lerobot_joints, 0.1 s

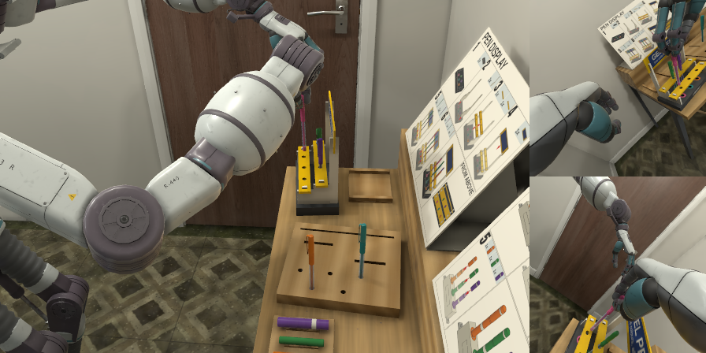R joints 83 17 -56 86 84 -59 -37, 756 182 223, 11 32 -94, 5 94 33, 0, tips 23 58 149, 30 76 155, 5 76 155. L joints 87 74 -69 100 79 -43 5, 750 440 195, 12 -4 -99, -92 36 -13, 32, tips 23 -65 146, 30 -117 155, 6 -118 155. Torso joints 482. Base. Camera 724 -938 769, -5 83 -56, 100 2 -6
{"right_j1.pos": 82.6, "right_j2.pos": 17.3, "right_j3.pos": -56.0, "right_j4.pos": 85.6, "right_j5.pos": 84.5, "right_j6.pos": -58.7, "right_j7.pos": -37.0, "right_grip.pos": 0, "right_thumb_x.pos": 23.4, "right_thumb_y.pos": 58.2, "right_thumb_z.pos": 149.4, "right_index_x.pos": 29.8, "right_index_y.pos": 75.8, "right_index_z.pos": 155.4, "right_middle_x.pos": 5.2, "right_middle_y.pos": 75.8, "right_middle_z.pos": 155.3, "left_j1.pos": 86.6, "left_j2.pos": 74.4, "left_j3.pos": -69.1, "left_j4.pos": 100.2, "left_j5.pos": 78.9, "left_j6.pos": -42.9, "left_j7.pos": 4.9, "left_grip.pos": 27, "left_thumb_x.pos": 22.9, "left_thumb_y.pos": -65.0, "left_thumb_z.pos": 146.0, "left_index_x.pos": 29.5, "left_index_y.pos": -117.3, "left_index_z.pos": 154.7, "left_middle_x.pos": 5.8, "left_middle_y.pos": -118.0, "left_middle_z.pos": 154.8, "t1.pos": 481.9, "forward.pos": 0.0, "left.pos": 0.0, "turn_left.pos": 0.0}

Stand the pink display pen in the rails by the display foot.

{"right_j1.pos": 82.0, "right_j2.pos": 17.3, "right_j3.pos": -56.1, "right_j4.pos": 85.5, "right_j5.pos": 84.3, "right_j6.pos": -58.3, "right_j7.pos": -37.5, "right_grip.pos": 0, "right_thumb_x.pos": 23.5, "right_thumb_y.pos": 63.4, "right_thumb_z.pos": 147.1, "right_index_x.pos": 29.1, "right_index_y.pos": 72.1, "right_index_z.pos": 154.4, "right_middle_x.pos": 5.4, "right_middle_y.pos": 72.3, "right_middle_z.pos": 154.0, "left_j1.pos": 86.6, "left_j2.pos": 74.4, "left_j3.pos": -69.1, "left_j4.pos": 100.3, "left_j5.pos": 78.9, "left_j6.pos": -42.9, "left_j7.pos": 5.0, "left_grip.pos": 27, "left_thumb_x.pos": 22.6, "left_thumb_y.pos": -64.1, "left_thumb_z.pos": 146.7, "left_index_x.pos": 29.6, "left_index_y.pos": -116.9, "left_index_z.pos": 154.6, "left_middle_x.pos": 5.8, "left_middle_y.pos": -118.2, "left_middle_z.pos": 154.8, "t1.pos": 482.1, "forward.pos": 0.0, "left.pos": 0.0, "turn_left.pos": 0.0}
